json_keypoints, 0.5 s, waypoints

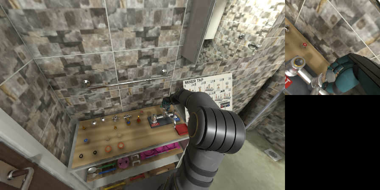R 486 -153 134, 0 0 -100, 100 0 0, 26, tips 12 19 104, 21 58 106, 5 58 105. Camera 22 136 668, 75 -21 -63, -27 -96 0
{"arm": {"points": [485.5, -153.4, 254.2, 462.9, -152.9, 134.1, 509.1, -153.1, 134.3], "thumb": [12.4, 18.8, 104.4], "index": [20.6, 57.5, 105.8], "middle": [5.5, 57.8, 105.2]}}

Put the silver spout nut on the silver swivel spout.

{"arm": {"points": [494.1, -146.8, 253.4, 468.6, -146.4, 133.3, 520.7, -146.5, 133.5], "thumb": [12.4, 15.5, 104.6], "index": [20.6, 61.0, 105.8], "middle": [5.5, 60.9, 105.4]}}
